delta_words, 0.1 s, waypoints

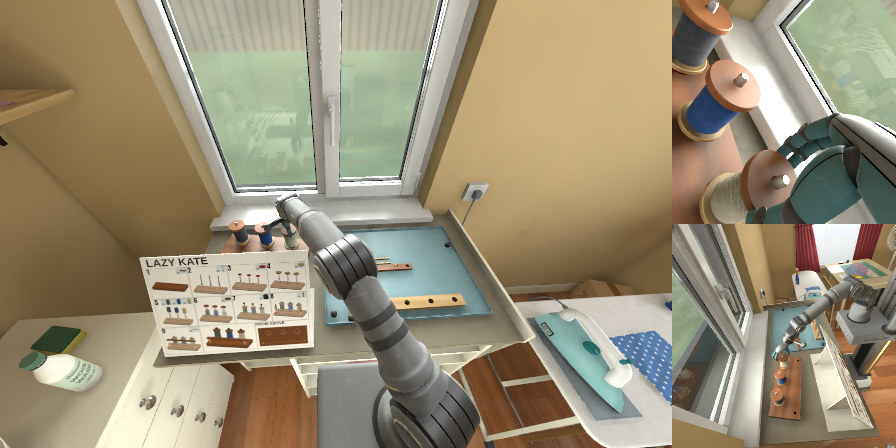R -176 584 580, 3 100 2, -39 0 92, 51, tips 13 7 105, 18 71 105, 3 71 105. Base. Camera 717, 0 69 72, 100 0 0

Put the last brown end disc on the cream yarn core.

R right 0 close 14t500506500i500496500m500496499 B500499500
